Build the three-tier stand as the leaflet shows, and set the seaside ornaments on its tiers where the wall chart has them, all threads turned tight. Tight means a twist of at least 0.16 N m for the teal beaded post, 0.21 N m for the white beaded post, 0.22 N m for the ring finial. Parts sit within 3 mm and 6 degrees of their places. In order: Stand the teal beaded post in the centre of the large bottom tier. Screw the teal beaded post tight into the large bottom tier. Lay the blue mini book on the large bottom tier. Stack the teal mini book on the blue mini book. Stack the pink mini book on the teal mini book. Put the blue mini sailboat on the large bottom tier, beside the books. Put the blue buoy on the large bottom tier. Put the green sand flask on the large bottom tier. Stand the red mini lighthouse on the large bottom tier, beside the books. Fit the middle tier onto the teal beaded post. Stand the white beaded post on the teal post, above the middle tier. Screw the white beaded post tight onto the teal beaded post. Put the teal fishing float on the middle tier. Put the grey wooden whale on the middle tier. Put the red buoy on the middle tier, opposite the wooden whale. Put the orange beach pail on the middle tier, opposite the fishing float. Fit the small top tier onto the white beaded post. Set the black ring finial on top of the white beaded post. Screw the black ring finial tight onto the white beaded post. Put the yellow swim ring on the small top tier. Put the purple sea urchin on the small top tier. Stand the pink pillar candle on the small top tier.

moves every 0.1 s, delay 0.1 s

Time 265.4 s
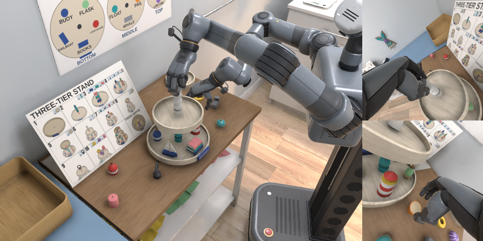C543 R518729518499600500402499520048t517514624i526579625m506580624r487540567e589673593 L495679483502600498545501589021t517472623i525435624m506433625r486457557e560622433

hold
hold
L500501499501525500500
L501501498503550501500t502482495i499509497
L501500498503559500500e513501439
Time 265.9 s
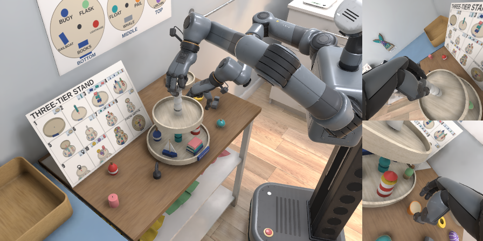C543 R518729518499600500402499520048t517514624i526579625m506580624r487540567e589673593 L495679483501600499566500575021t517472623i525435624m506433625r486457557e562622422

L501501498501559500500
L501501500500559500500
L501501500500559500500e511518454
L500501499501555500500t500482495i499508498m500509497
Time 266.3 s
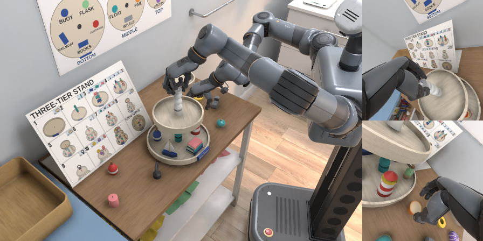C543 R518729518499600500402499520048t517514624i526579625m506580624r487540567e589673593 L496679483501600500600499497021t518473624i525435624m506434624r486457557e567627400

L500500499501552500500
L500500499501550500500
L499500500501549500500e488529490
L499500499501550500500e477540498
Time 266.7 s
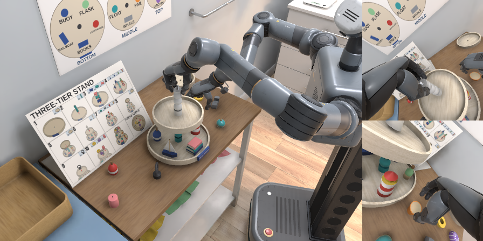C543 R518729518499600500402499520048t517514624i526579625m506580624r487540567e589674593 L496679482500600500562500422022t517473624i525435624m506434625r486457557e565636392

L499500498500553499500e472539510
L499500499500550499500t500487497i500505499m500506498
L499500500501531499500t500496499i500502499m500502499
Lt500501500i500499500m500499500
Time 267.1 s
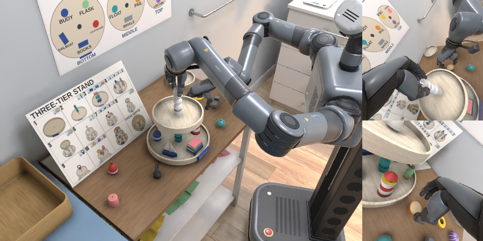C543 R518729518499600500402499520048t517514624i526579625m506580624r487540567e589674593 L496679482500600501503501400023t518473624i525435625m506434625r486457557e556648397

Lt499501500i500499500
Lt499501500i500498500m500498500
Lt499502500i500498500m500497500
Lt500504500i500496500m500496500
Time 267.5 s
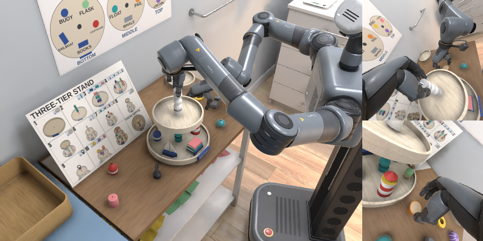C543 R518729518499600500402499520048t517514624i526579625m506580624r487540567e589674593 L496679482500600501501501400027t517476624i525432625m506431625r486457557e556648398

Li500497500
Lm500499500r500501502
Lt500500499r500501505
Lt499499500r500501505
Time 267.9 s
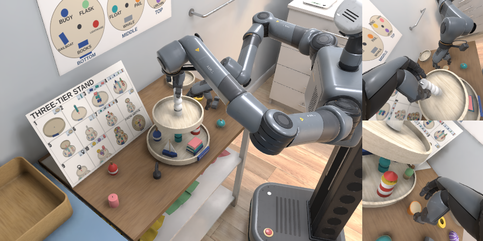C543 R518729518499600500402499520048t517514624i526579625m506580624r487540567e589674593 L496679482500600501501501400033t518479624i526430625m506429625r487458559e556648398

Lr500501506
L500500500500495500500r500501505
L500500500500476500500i500499500r500501504
L500500500500457500500e521482480
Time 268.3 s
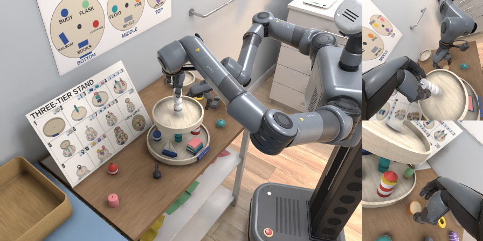C543 R517729518500600500402500520048t517514624i526579625m506580624r487540567e589674593 L495679482501600500517500401032t517478624i526429625m506429625r487460566e558647395

L501499500500450501500
L501498501500450501500
L500500502501449501500e509484500
L499501502500448501500
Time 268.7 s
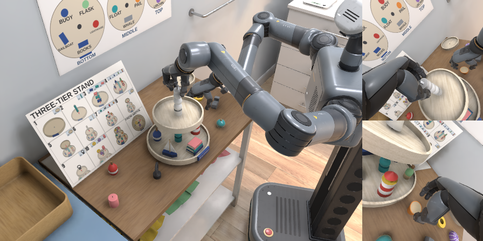C543 R518729518499600500402499520048t517514624i526579625m506580624r487540567e589674593 L496679482501600500573499432033t517478624i526429625m506429625r487460566e564639391

L500500501500446500500
L500499501500443500500e489484531
L499499501500441501500
L499499501499441501500e487482549
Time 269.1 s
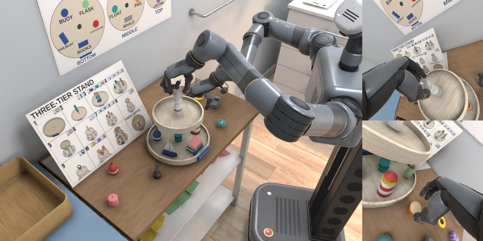C543 R518729518499600500402499520048t517514624i526579625m506580624r487540567e589674593 L495680482502600502600498508033t517478624i526429625m506429625r487460566e560633403

L499500500499441500500t500494500i500504500m500505500e489484555
L499500500498441500500i500505500e492486559
L500500500498450500500t500497500i500505500m500505500e500485555
L501498500498472501500t501500499i500505500m500506500e505486534
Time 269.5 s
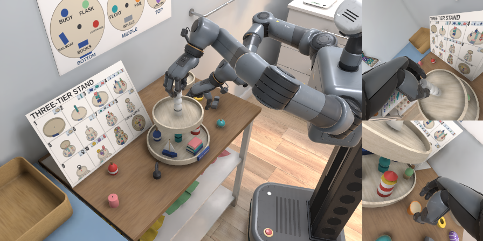C543 R518729518499600500402499520048t517514624i526579625m506580624r487540567e589674593 L495680482501600502552498586026t516475624i525433625m506433625r487460566e557626426

Li500505500m500501499
Lt501498499i500501500m500502499
L501500500500510500500t500491498i500502499m500504498
L500500501500532499500t500484497i500504498m500507498r500500497e507496472
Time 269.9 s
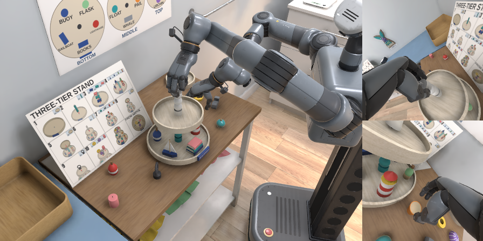C543 R518729518499600500402499520048t517514624i526579625m506580624r487540567e589673593 L495680482500600501547499588025t517476623i525435625m506434625r487460566e558625428

L501500500500551499500i500506498
L501499499501558500500t501486496m500508497r500500497
L501499499501559500500t501484496i499507498m500509497r500500497
L501500500501559500500t501482495i499508498m500510496r500500497
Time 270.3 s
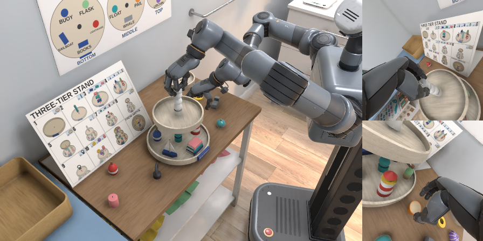C543 R518729518499600500402499520048t517514624i526579625m506580624r487540567e589673593 L495680482501600500597499523022t517473623i525435624m506434625r487460562e563627406

L501500500501558500500r500500497
L501499499501555500500r500500497e510516469
L500499499501552500500t500482495
L499499499501550500500
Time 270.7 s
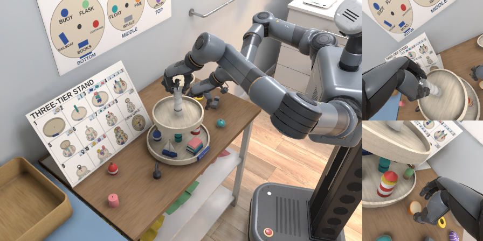C543 R518729518499600500402499520048t517514624i526579625m506580624r487540567e589674593 L496680482501600500587499451022t517473623i525435624m506434625r487460559e566634393

L499499499501549500500r500499499e486529495
L499499499501551500500e476540503
L499499498501554499500
L499499499501543499500t500491498i500504499m500505499
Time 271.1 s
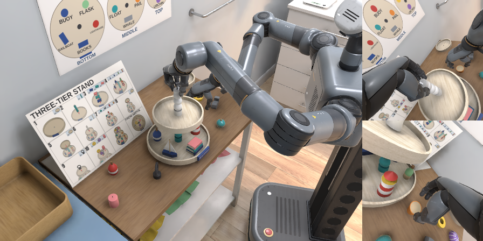C543 R518729518499600500402499520048t517514624i526579625m506580624r487540567e589674593 L496680482499600500530500404022t517473623i525435624m506434625r487459558e558647394

L499499500501521499500t500501500i500501500m500501500r500501500
Li500499500m500499500
Lt499501500i500498500m500498500
L499500500500488499500t499501500i500498500m500498500
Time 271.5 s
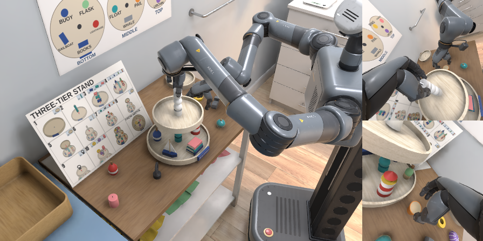C543 R518729518499600500402499520048t517514624i526579625m506580624r487540567e589674593 L496679482500600501501501400026t518475624i525433625m506433625r487460558e555649397

L499500501500466500500t499502500i500498500m500497500
L501500501500452500500t500503500i500497500
L502499500500449500500t500503500
L501499501500448500500t500501500m500498500r500500502
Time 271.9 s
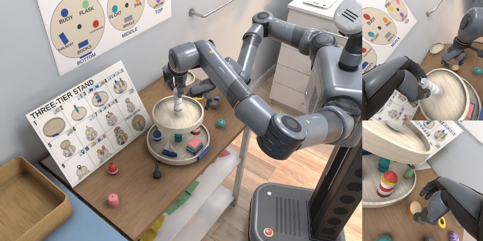C543 R518729518499600500402499520048t517514624i526579625m506580624r487540567e589674593 L496679482501600500559500419032t517478624i526430625m506430625r487460558e562645391

L500500502500448500500i500499500r500500505
L499501502500447501500t500499500r500501506e497486514
L499500501500444501500r500500505
L500499501500442501500r500500504
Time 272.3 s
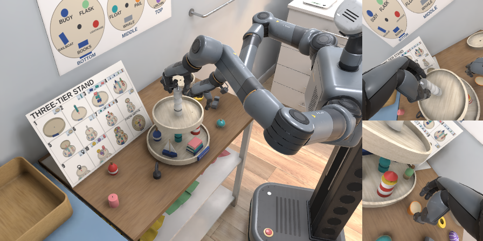C543 R518729518499600500402499520048t517514624i526579625m506580624r487540567e589674593 L495680482501600501599499486033t517478624i526429625m506428625r487461564e561639396

L499500500499441500500e484485545
L499500500499440500500t500498500i500502500m500503500
L499500500499440500500t500494500i499506500m500506500e489485556
L500501500498443499500m500506500e500476560
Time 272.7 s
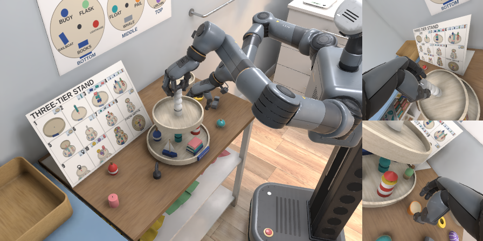C543 R518729518499600500402499520048t517514624i526579625m506580624r487540567e589674593 L495680482501600502580498560030t517477624i526430625m506430625r487460566e555633416

L501499500498461500500t500499500i499506500m500506500e507476545
L501498500499484501500i499506499m500501499
Lt501494499i500503499m500505498e504493507
L501499499500502500500t501486497i500505498m500508497r500499498e506491504
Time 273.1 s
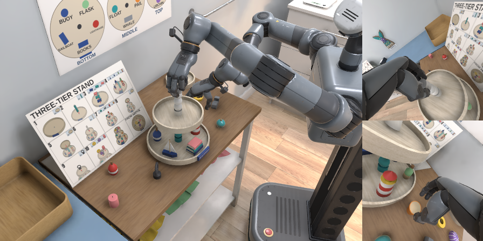C543 R518729518499600500402500520048t517514624i526579625m506580624r487540567e589674593 L495680482500600501545499589025t517476624i525436625m506433625r487460566e557627428

L501499501499520500500t501483496i500505498m500508497r500500497e510489487
L501499501500543500500r500500497
L502499499500556500500t501483495i499507498m500508497r500500497
L501499499500558500500t501482495i499508498m500510496r500500497
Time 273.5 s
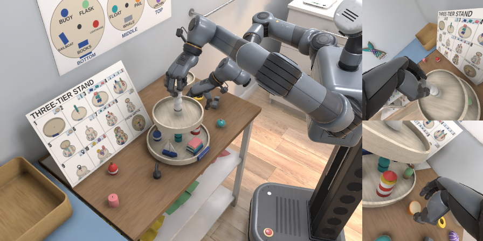C543 R518729518499600500402499520048t517514624i526579625m506580624r487540567e589674593 L495680482501600501578499562022t517474624i525436624m506434625r487460563e561625415

L501499500500558500500t501481495i499509498r500500497
L501499500501559500500r500500497
L501499499501557500500e512517463
L500499498501553500500r500499498
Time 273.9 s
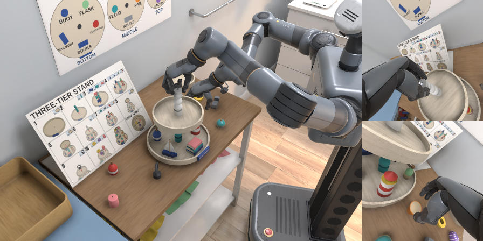C543 R518729518499600500402499520048t517514624i526579625m506580624r487540567e589674593 L496680483501600500598499479022t517473624i525436625m506434625r487460559e566632396

L500499499501551500500
L499499499501550500500e491523492
L499499499500550500500t500482494i499509497r500499499e480534500
L499499498500552499500e474537510
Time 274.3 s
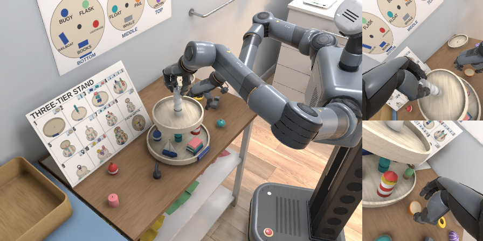C543 R518729518499600500402499520048t517514624i526579625m506580624r487540567e589674593 L496680482499600500548500412022t517473624i525436625m506434625r487459558e562642391

L498499498501551498500t500486496i500507498m500507497
L499499499501533499500t500495499i500502499m500503499
L499498500t500501500i500499500m500499500r500501501
Lt499501500i500499500m500498500
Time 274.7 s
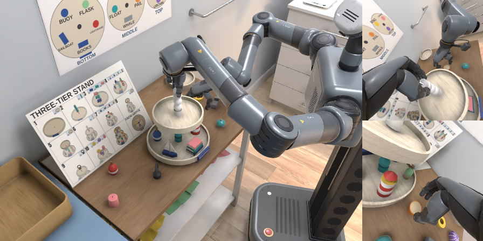C543 R518729518499600500402499520048t517514624i526579625m506580624r487540567e589674593 L496680482499600501501501400023t518474624i525435625m506434625r487458557e555650397

Lt499502500i500499500m500498500
Lt499502500i500498500m500498500
L500500500500500499500t500504500i501494500m500496500r500500501
L500501500500499499500t500503500r500501505
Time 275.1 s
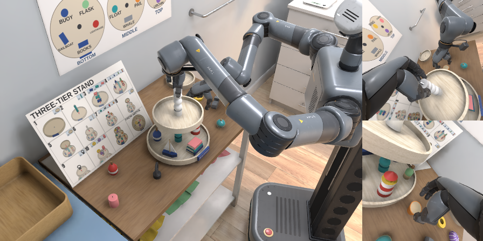C543 R518729518499600500402499520048t517514624i526579625m506580624r487540567e589674593 L496679482500600501501501400030t517477624i525431625m506431625r487459558e555650397

L500501500500482500500t500501500i500497500r500501506
L500501500500460500500t499499500r500500506
L502499500500450500500i500501500e520483481
L502499501500449500500r500500502
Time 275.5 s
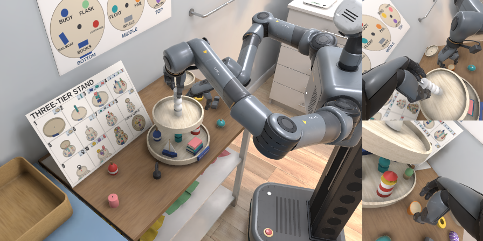C543 R517729518500600500402500520048t517514624i526579625m506580624r487540567e589674593 L495680482501600500539500408033t517478624i526428625m506428625r487460565e561646391

L501500502500448500500
L499501502500447501500r500500501
L499500502500446501500e495486517
L500499501500444501500
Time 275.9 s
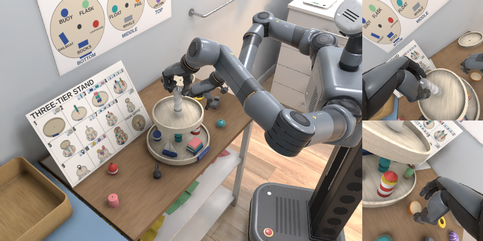C543 R518729518499600500402500520048t517514624i526579625m506580624r487540567e589674593 L495680482502600500592499462033t517478624i526429625m506428625r487460566e562640394

L500499501500442501500
L499500501500440501500e484486546
L498500500499440500500t500496500i500505500m500504500
L499500500498441500500t500494500i499506500m500506500e492482558
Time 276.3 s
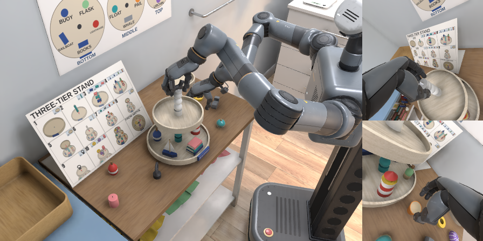C543 R518729518499600500402499520048t517514624i526579625m506580624r487540567e589674593 L495680482501600502583498556031t517477624i526430625m506429625r487460567e555635412

L501501500498447500500i499506500m500506500e503474558
L501498500499468501500t500500499i499506500m500506500e508478538
L501498499499489500500t501498499i500502499m500502499
Lt501491498i500505498m500506497r500500499e504494506
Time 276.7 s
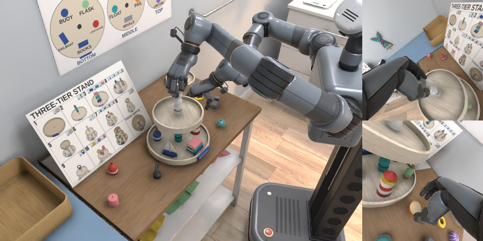C543 R518729518499600500402500520048t517514624i526579625m506580624r487540567e589674593 L495680482501600501545499589025t516475624i525435625m506433626r487460567e557627428

L501499500500506500500t502483496i499507497m500508496r500500497e507490500
L501499501500527500500t502481495i499508498m500508497e511489479
L501499500500548500500t501486497i500506499m500506498r500500497
L502498499500557500500t501486496m500507497r500500497
